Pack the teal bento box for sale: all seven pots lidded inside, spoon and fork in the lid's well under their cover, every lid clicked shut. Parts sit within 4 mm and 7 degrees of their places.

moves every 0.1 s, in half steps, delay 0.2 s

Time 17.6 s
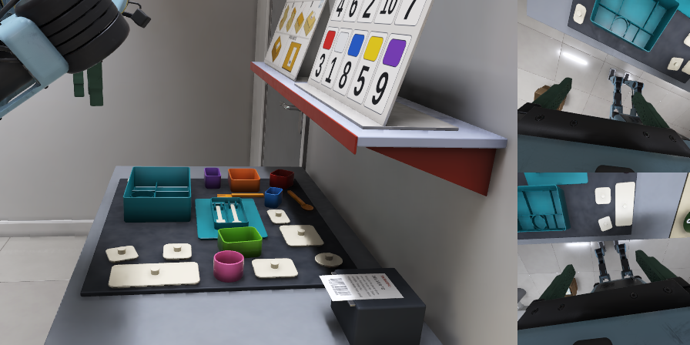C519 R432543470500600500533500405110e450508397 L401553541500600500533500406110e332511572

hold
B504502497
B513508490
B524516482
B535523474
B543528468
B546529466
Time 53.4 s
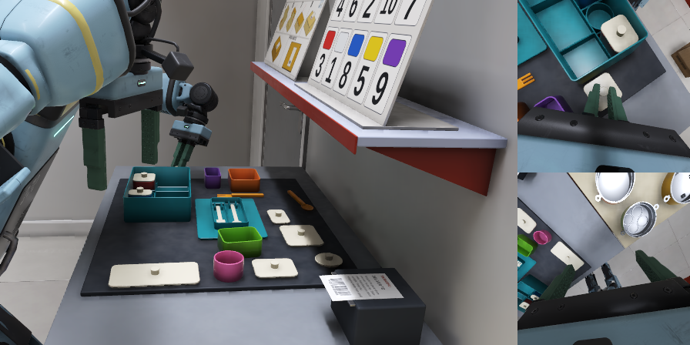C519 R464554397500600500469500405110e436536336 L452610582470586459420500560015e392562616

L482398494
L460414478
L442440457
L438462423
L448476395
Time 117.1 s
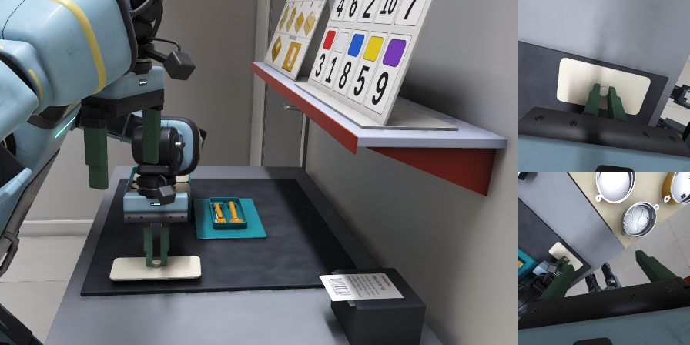C519 R464554397500600500469500405110e437536336 L464614455503599483400501490015e463578539

L539454612500574498500
L541458622500580498500e480466596
L541466624502582498500e474468589
L542476620502580500500
L542488620502578500500
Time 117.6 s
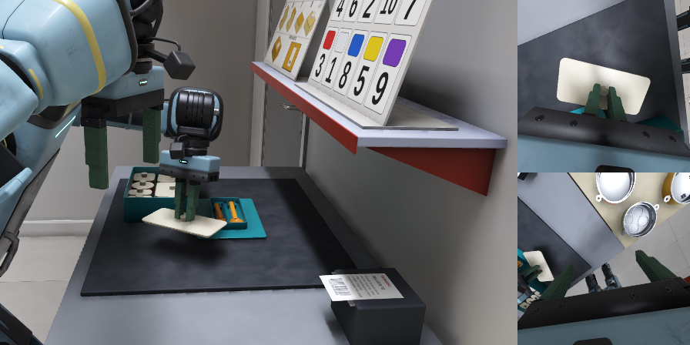C519 R464554397500600500469500405110e437536336 L474603481492598484412501548015e460572559

L542500618502578498500
L540508616502576498500e471484553
L533516597502564500500e475470546
L526522574502550500500e479464537
L518524543500530498500e488476521
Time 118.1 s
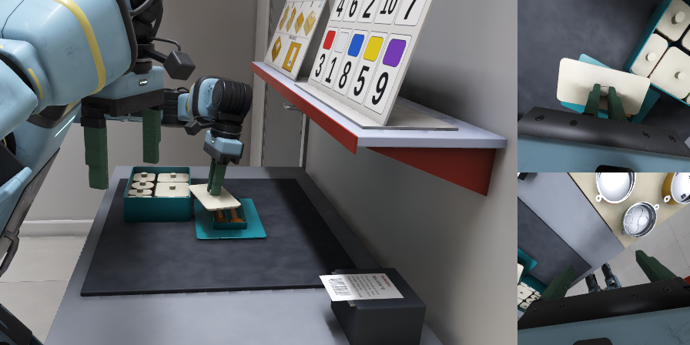C519 R464554397500600500469500405110e436535336 L485602514484598494466500594015e452568578

L508522517500512498500
L501516504
L500506500
hold
hold
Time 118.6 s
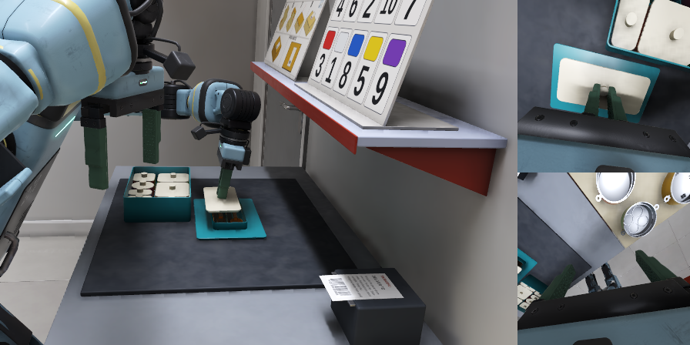C519 R464554397500600500469500405110e437536336 L488607522483599497485500599015e449563583

L509508502500498502500
L517516504
L518518506502498502500
L513518505
L506518501
L500520500
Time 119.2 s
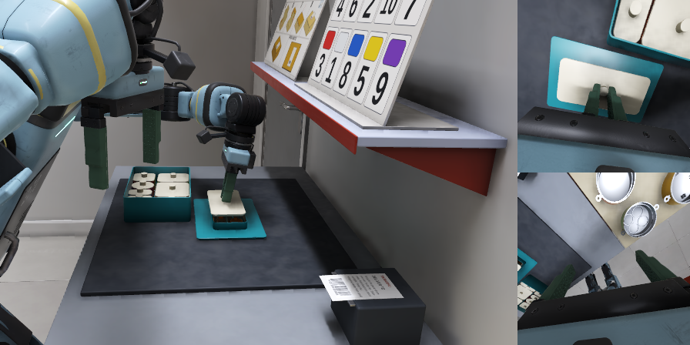C519 R464554397500600500469500405110e437536336 L491610523482598498483499599015e450565581

L500528500
L500534500
L500532500
hold
hold
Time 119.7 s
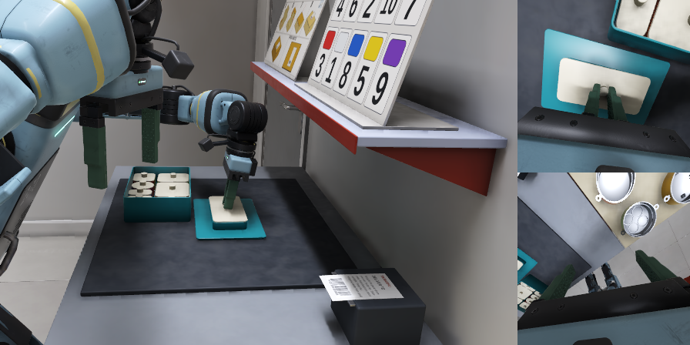C519 R464553397500600500469500405110e437536336 L491614523482598498483499599015e450567581

L500490500
L500452500e502470502
L497410503e501434506
L485396505e499414506
L466412514e482426522
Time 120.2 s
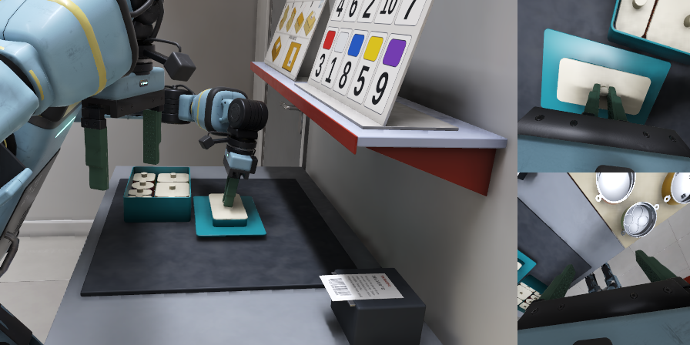C519 R465554397500600500469500405110e437535336 L491607523482598498483499599015e450560582

L446434524e469454535
L424458535498502502500e454480551
L407474541e441490560
L399488543500502500500
L399498543
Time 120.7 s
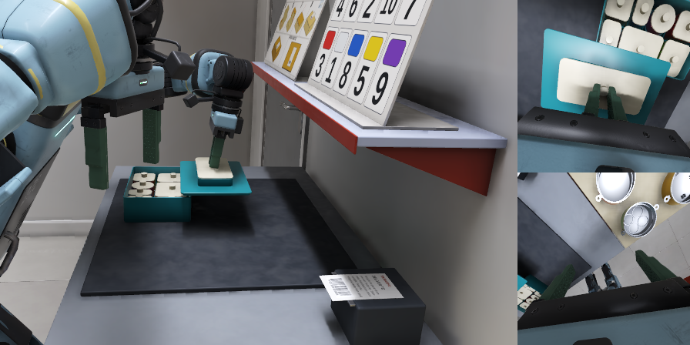C519 R464554397500600500469500405110e437536336 L477589529482598498484500599015e440549593

L403508542
L410514538498502502500
L427518530
L447518522e450502525
L472516512500500500500e470498513
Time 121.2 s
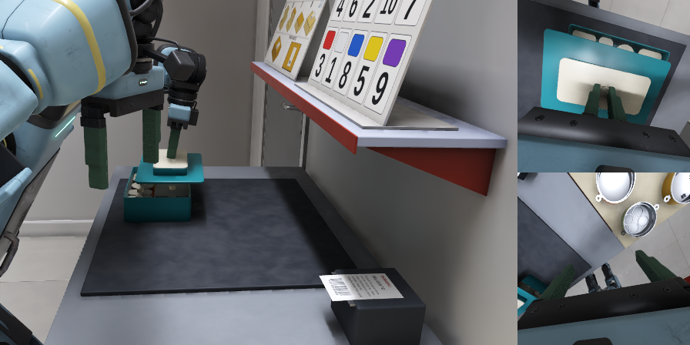C519 R464554397500600500469500405110e437536336 L451590540482598497486500599015e420551607

L491512504e489504505
hold
L500502500
hold
hold
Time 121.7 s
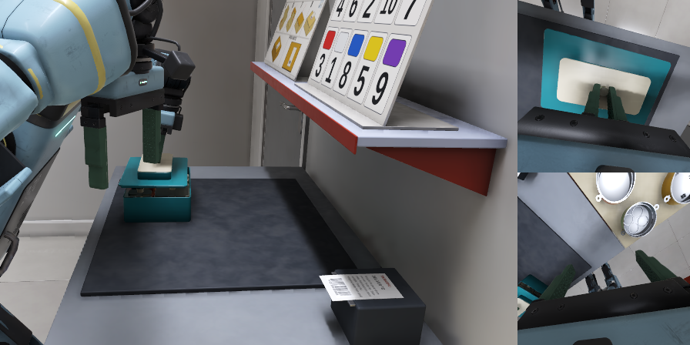C519 R464554397500600500469500405110e437535336 L446593542482598497486500599015e416552609

L506504501
L511510502
L508514500502498500500
L506514501
L504516501
L500518500
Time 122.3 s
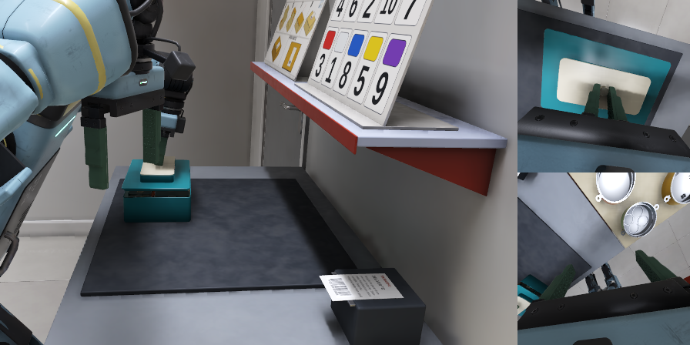C519 R464554397500600500469500405110e437536336 L447596542483598498485500599015e417553609

L500526500
L500532500
L500526500
hold
L500526500498500502500
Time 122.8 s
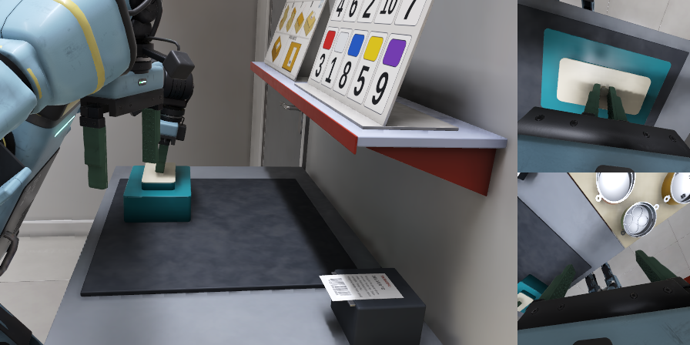C519 R464554397500600500469500405110e436535336 L448600543483599498485499599015e417555609

hold
L500524500
L500510500
L500496500
L500488500
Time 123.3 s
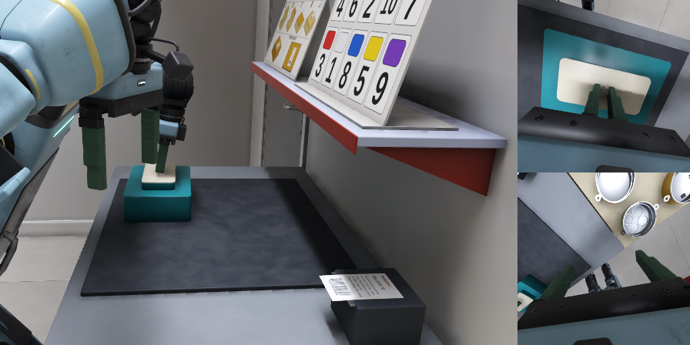C519 R464554397500600500469500405110e437536336 L448600543482598498485499599015e417555609

L500480500
hold
hold
hold
L500504500
